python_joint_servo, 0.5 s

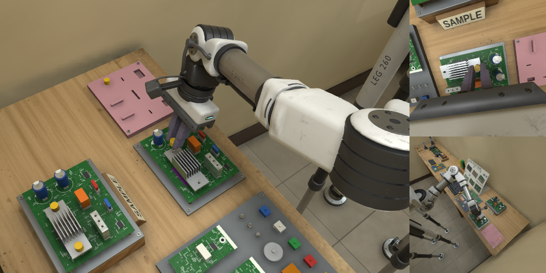R joints -11 110 102 121 97 75 -109, 593 -311 74, 32 -1 -95, -4 -100 0, 13. Torso joints 599. Base. Camera 902 83 758, -42 -42 -80, -77 64 7
arm.servo_j([-0.184, 1.913, 1.782, 2.107, 1.698, 1.317, -1.909])
arm.gripper.move(0.013)
torso.move(0.599)
base.move(0.000, 0.000, 0.000)

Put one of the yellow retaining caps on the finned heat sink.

arm.servo_j([-0.191, 1.903, 1.801, 2.113, 1.719, 1.308, -1.912])
arm.gripper.move(0.000)
